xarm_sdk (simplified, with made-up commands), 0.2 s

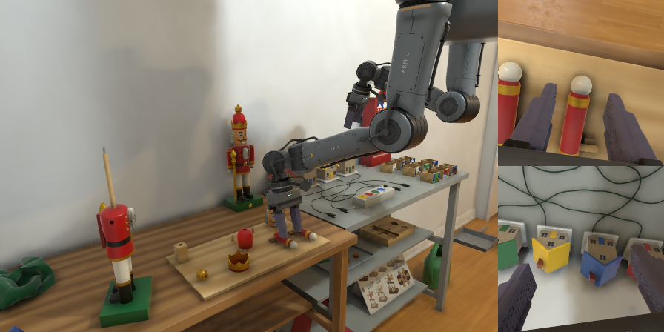R 398 -299 308, 27 -8 -96, -4 99 -9, 94. L 352 251 64, -26 7 -96, 26 97 0, 48. Base. Camera -140 1022 520, 62 -74 -27, -78 -63 -5
right.set_servo_cartesian([397.7, -298.9, 307.9, -174.5, 15.5, -176.2])
right.set_gripper_position(850)
left.set_servo_cartesian([351.7, 250.7, 64.2, 180.0, -15.4, 165.0])
left.set_gripper_position(430)
base.move(0.0, 0.0, 0.0)

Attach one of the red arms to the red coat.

left.set_servo_cartesian([349.6, 251.6, 54.2, 180.0, -15.4, 164.9])
base.move(0.3, 0.0, 0.0)
